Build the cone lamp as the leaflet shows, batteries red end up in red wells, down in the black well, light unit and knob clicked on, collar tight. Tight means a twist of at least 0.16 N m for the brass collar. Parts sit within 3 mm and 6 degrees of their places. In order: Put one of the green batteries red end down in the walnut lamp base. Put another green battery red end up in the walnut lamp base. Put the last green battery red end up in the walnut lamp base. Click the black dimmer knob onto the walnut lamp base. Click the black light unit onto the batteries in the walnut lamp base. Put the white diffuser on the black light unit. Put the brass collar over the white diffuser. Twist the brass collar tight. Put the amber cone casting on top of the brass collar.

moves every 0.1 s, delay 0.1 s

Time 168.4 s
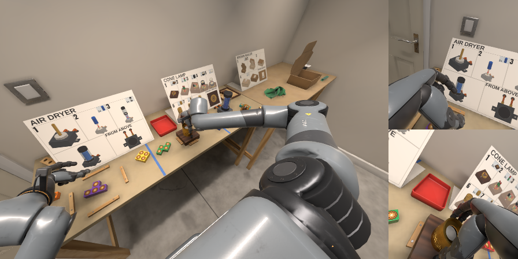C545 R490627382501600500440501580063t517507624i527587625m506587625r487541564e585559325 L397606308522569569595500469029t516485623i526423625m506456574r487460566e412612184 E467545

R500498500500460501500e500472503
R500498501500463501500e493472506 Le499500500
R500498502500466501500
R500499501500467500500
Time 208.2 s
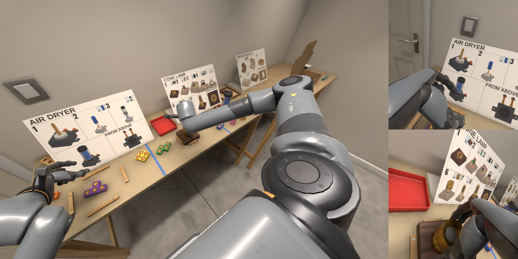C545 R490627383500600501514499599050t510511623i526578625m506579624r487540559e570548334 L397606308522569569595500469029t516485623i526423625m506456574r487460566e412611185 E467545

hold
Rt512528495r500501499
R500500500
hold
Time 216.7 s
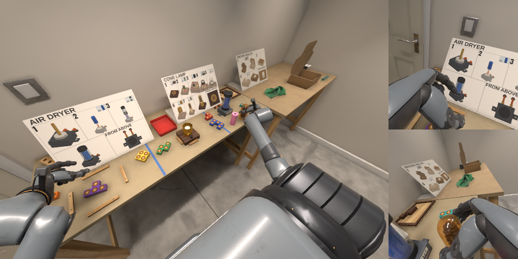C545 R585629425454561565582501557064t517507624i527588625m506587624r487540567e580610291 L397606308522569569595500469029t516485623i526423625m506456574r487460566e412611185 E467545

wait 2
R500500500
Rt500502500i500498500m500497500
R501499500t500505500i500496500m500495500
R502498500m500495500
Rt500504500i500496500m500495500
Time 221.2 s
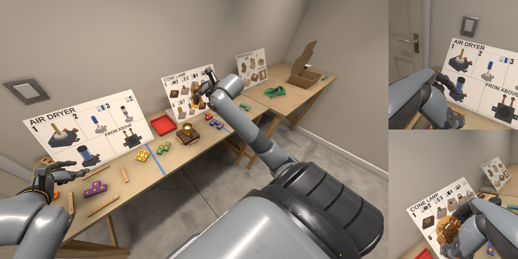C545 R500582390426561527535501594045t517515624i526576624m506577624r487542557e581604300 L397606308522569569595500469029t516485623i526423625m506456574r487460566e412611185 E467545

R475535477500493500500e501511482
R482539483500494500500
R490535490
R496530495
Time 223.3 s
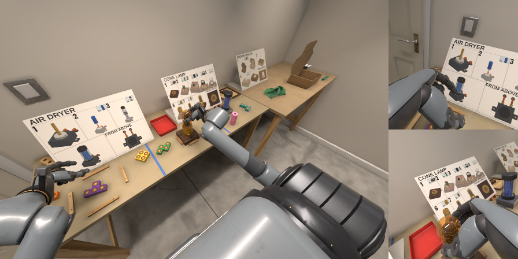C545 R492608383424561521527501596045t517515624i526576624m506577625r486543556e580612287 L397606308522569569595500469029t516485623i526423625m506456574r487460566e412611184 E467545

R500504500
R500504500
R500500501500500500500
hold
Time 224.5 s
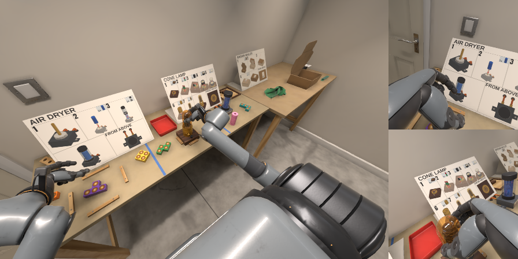C545 R492608383424562521527501596047t517514624i526577625m506577625r486543556e580612287 L397605308522569569595500469029t516485623i526423625m506456574r487460566e412611185 E467545

Rt500498500i500502500m500502500
Rt500498500i500502500m500502500
Rt500497500i500504500m500504500
Rt500493500i501508500m500508500r500498504
Rt500495500r500499505
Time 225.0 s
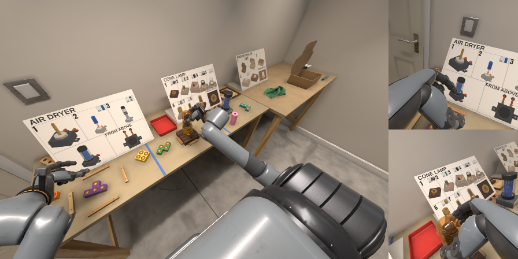C545 R492608383424562521527501596056t517510624i527582625m506582625r486542557e580612288 L397605308522569569595500469029t516485623i526423625m506456574r487460566e412611185 E467545

Rr500500507
Rr500499506
Rr500499505
R500498500
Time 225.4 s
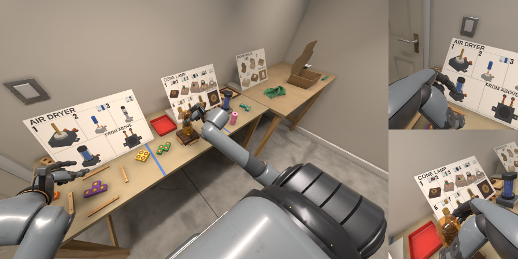C545 R492608383424562521527501596064t517507624i527586625m506587625r487541565e580612288 L397605308522569569595500469029t516485623i526423625m506456574r487460566e412611185 E467545

R505495499r500500502
R513490496
R522485492
R529479488
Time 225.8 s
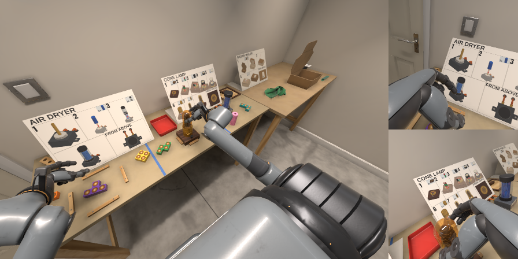C545 R497605381424562521527501596064t517506624i527586625m506587625r487541566e584610286 L397606308522569569595500469029t516485623i526423625m506456574r487460566e412611184 E467545

R525478477
R514481465e519493475
R505488467500499500500
R499494479
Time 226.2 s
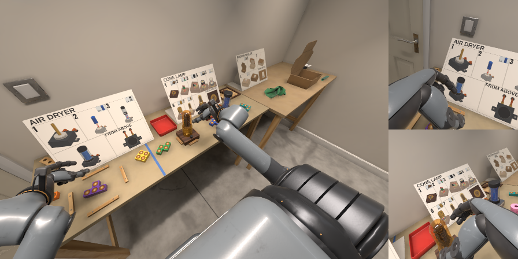C545 R504597369424562521527501596064t517506624i527586625m506587625r487541566e591607277 L397606308522569569595500469029t516485623i526423625m506456574r487460566e412611185 E467545

R499498490500500500500e508495496
R502497496501502500500e533464508
R500497494501501500500e553428521
R498498490e549410526
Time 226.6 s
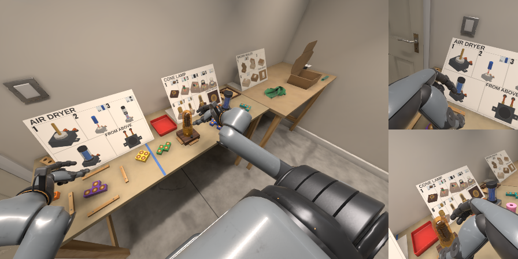C545 R504596366425562523529500596064t517506624i527586625m506587625r487541566e604592279 L397606308522569569595500469029t516485623i526423625m506456574r487460566e412611184 E467545

R499498490e531412523
R495498490e517418521
R493499490e505431519
R495499490499499500500e499448512 Le500500500
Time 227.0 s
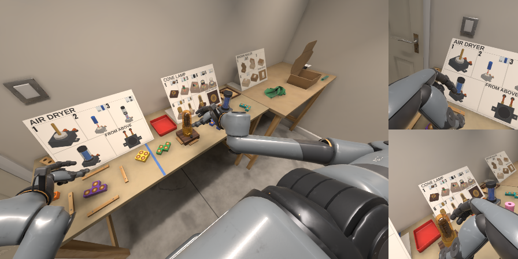C545 R503595361425562522528500596064t517506624i527586625m506587625r487541566e612557289 L397605308522569569595500469029t516485623i526423625m506456574r487460566e412611185 E467545

R491498489499498501500e493458513
R477497489500497500500e482459528
R466496490500497500500e475461537
R473497496500498500500e478472528
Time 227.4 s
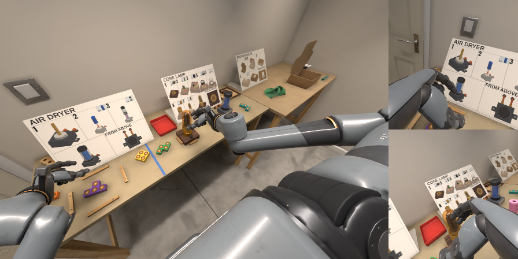C545 R494594357424562519525501597064t517506624i527586625m506587625r487541566e605539300 L397605308522569569595500469029t516485623i526423625m506456574r487460566e411611185 E467545

R486499502500499499500
R494499504500499500500
R495499503
R494500503500498500500e493495507
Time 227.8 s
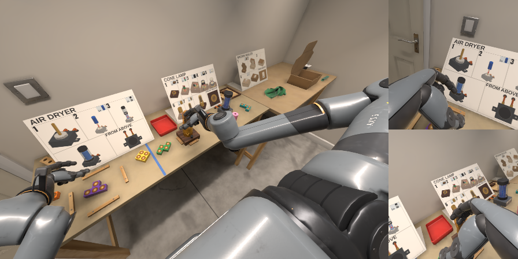C545 R489594358423562518523501597064t517506624i527586625m506587625r487541566e600533305 L397606308522569569595500469029t516485623i526423625m506456574r487460566e411611185 E467545

R493500505e494495506
R496498507500500500500e496497505
R500499508500501499500e500504503
R498498507e502511504
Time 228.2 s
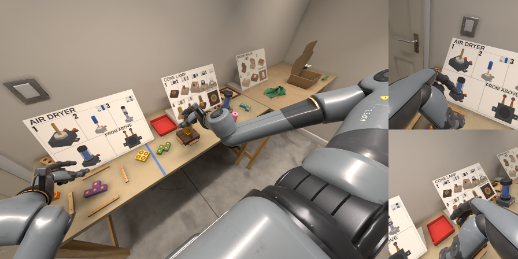C545 R488594360424562517522501597064t517506624i527586625m506587625r487541566e599533306 L397606308522569569595500469029t516485623i526423625m506456574r487460566e412611185 E467545

R494500504e499514508
R490500502500499500500e498515509
R491500503e498515507
R493501504500499500500e500516505
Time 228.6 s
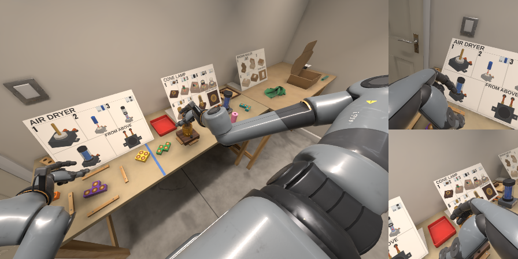C545 R485594362424563516521501598064t517506624i527586625m506587625r487541566e599539310 L397606308522569569595500469029t516485623i526423625m506456574r487460566e412611184 E467545

R486499508500498500500e496533510
R471499516500496499500
R458500512500494499500
R453502498500491498500
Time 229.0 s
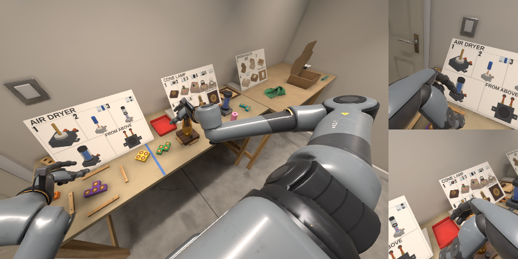C545 R473594366424563511515501599064t517506624i527586625m506587625r487541566e593557317 L397605308522569569595500469029t516485623i526423625m506456574r487460566e411611185 E467545

R454504485500490498500
R457507477500491498500e469526519
R462512477500492498500
R466518482500492498500
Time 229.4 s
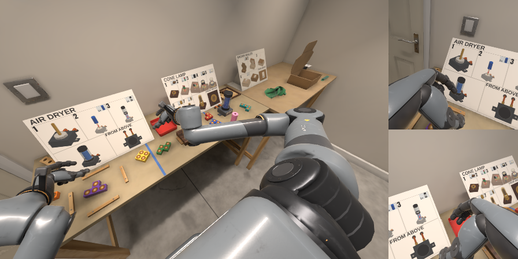C545 R455597358425566501502501600064t517506624i527586625m506587625r487541566e580570326 L397605308522569569595500469029t516485623i526423625m506456574r487460566e412611185 E467545

R475522488500494499500
R488520494
R497514497
hold
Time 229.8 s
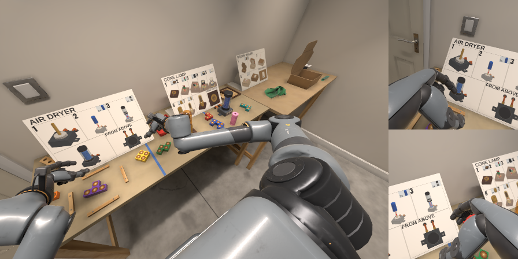C545 R448605354426567497496501600064t517506624i527586625m506587625r487541566e575577326 L397605308522569569595500469029t516485623i526423625m506456574r487460566e412611185 E467545

R501501500
hold
hold
hold
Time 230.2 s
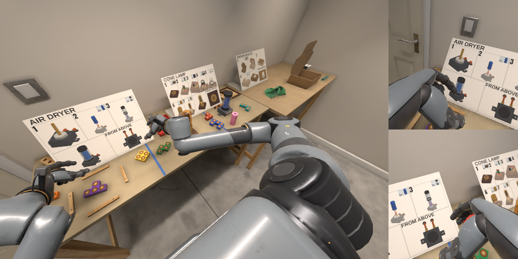C545 R448605354426567497497501600064t517506624i527586625m506587625r487541566e575577326 L397605308522569569595500469029t516485623i526423625m506456574r487460566e412611185 E467545

hold
hold
hold
hold
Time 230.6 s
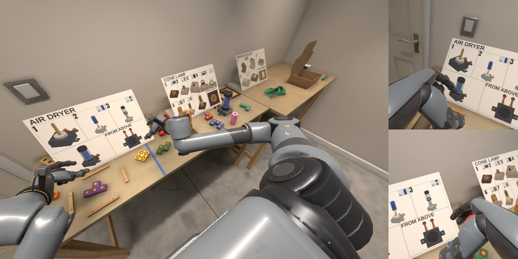C545 R448605354425567497497501600064t517506624i527586625m506587625r487541566e575577326 L397605308522569569595500469029t516485623i526423625m506456574r487460566e412611185 E467545

hold
hold
hold
hold
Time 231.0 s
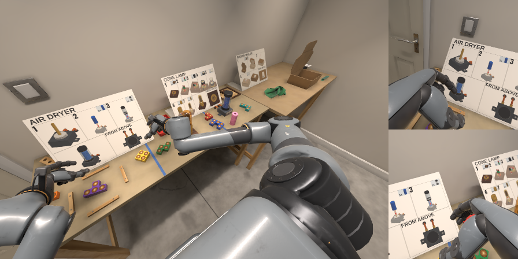C545 R448605354426567497497501600064t517506624i527586625m506587625r487541566e575577326 L397605308522569569595500469029t516485623i526423625m506456574r487460566e412611185 E467545

done
